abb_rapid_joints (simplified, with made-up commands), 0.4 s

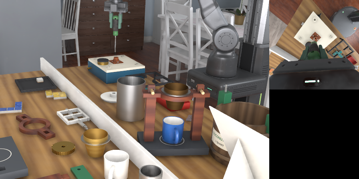R joints 39 36 71 0 74 -85, 443 -390 1038, 0 0 -100, -72 69 0, 33. Torso joints 453. Base. Camera 1314 1323 1403, -47 -81 -34, -87 49 4
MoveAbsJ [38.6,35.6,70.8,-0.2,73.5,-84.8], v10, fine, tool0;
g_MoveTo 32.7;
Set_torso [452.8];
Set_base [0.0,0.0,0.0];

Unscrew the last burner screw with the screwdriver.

MoveAbsJ [37.9,34.6,71.3,0.0,74.3,-29.3], v30, fine, tool0;
g_MoveTo 23.0;
